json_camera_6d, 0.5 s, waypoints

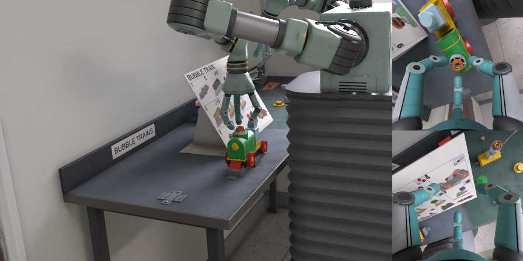R 205 -270 1889, -30 79 53, 95 20 25, 73, tips 0 -45 147, 39 23 146, -38 23 146. L 127 -23 1493, 7 95 29, 89 8 -45, 43, tips 0 31 147, 25 -14 146, -26 -14 146. Base. Camera 566, -7 -95 -29
{"right": {"position": [0.205, -0.270, 1.889], "rotation": [-0.090, -0.580, 0.809, 0.948, 0.198, 0.247], "gripper": 0.073, "thumb": [0.000, -0.045, 0.147], "index": [0.039, 0.023, 0.146], "middle": [-0.038, 0.023, 0.146]}, "left": {"position": [0.127, -0.023, 1.493], "rotation": [0.456, -0.290, 0.842, 0.887, 0.075, -0.455], "gripper": 0.043, "thumb": [0.000, 0.031, 0.147], "index": [0.025, -0.014, 0.146], "middle": [-0.026, -0.014, 0.146]}, "base": [0.000, 0.000, 0.000]}

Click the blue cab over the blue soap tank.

{"right": {"position": [0.214, -0.277, 1.885], "rotation": [-0.065, -0.575, 0.816, 0.953, 0.208, 0.222], "gripper": 0.090, "thumb": [0.000, -0.053, 0.147], "index": [0.046, 0.027, 0.146], "middle": [-0.046, 0.026, 0.146]}, "left": {"position": [0.122, -0.035, 1.488], "rotation": [0.455, -0.290, 0.842, 0.888, 0.075, -0.454], "gripper": 0.072, "thumb": [0.000, 0.045, 0.147], "index": [0.039, -0.022, 0.146], "middle": [-0.039, -0.022, 0.146]}, "base": [0.000, 0.000, 0.000]}
